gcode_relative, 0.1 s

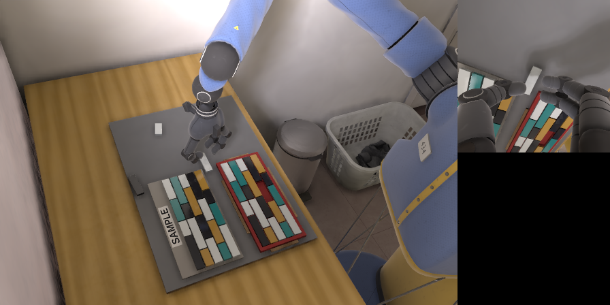R 698 -180 53, -3 -3 -100, -74 -68 5, 25, tips 0 -24 158, 15 23 160, -15 22 160. Base. Camera 742 637 1033, -9 -64 -76, -100 3 9

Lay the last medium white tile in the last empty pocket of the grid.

G91 G1 X0.6 Y-0.9 Z-2.1 A0.4 B-0.3 C-3.8 S24.6
